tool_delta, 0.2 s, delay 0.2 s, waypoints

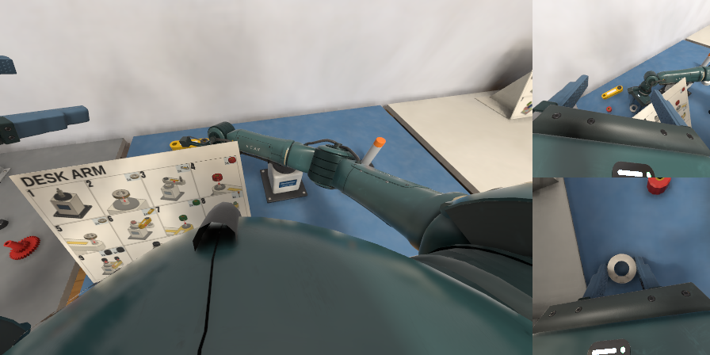R -228 512 365, -50 86 -10, -20 0 98, 48. L -307 125 234, 30 39 87, 84 34 -43, 110. Base. Head -12 54. Camera 528, 0 81 58, 100 0 0

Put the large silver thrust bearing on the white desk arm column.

R525500460499500501495 L500500500 B499500500
